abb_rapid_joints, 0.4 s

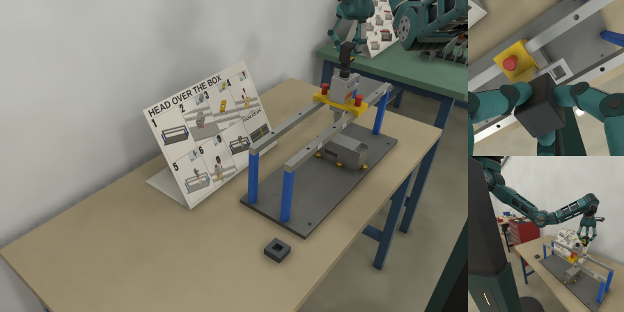R joints 89 46 69 39 -99 116, 153 -545 354, 0 -3 -100, -97 23 0, 28, tips 0 -24 151, 14 8 151, -23 14 151. Torso joints 844. Base. Camera 492 584 807, -1 -81 -59, -100 1 0
MoveAbsJ [89.4,45.8,69.1,38.8,-99.2,115.5], vmax, fine, tool0;
g_MoveTo 28.4;
Set_thumb [0.0,-24.2,151.3];
Set_index [14.1,8.2,151.0];
Set_middle [-23.4,13.5,151.5];
Set_torso [844.4];
Set_base [0.0,0.0,0.0];

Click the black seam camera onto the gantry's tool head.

MoveAbsJ [92.4,45.4,61.0,39.6,-97.2,107.1], vmax, fine, tool0;
g_MoveTo 13.8;
Set_thumb [0.0,-4.3,141.5];
Set_index [-4.9,-4.9,138.8];
Set_middle [1.6,-3.5,136.5];
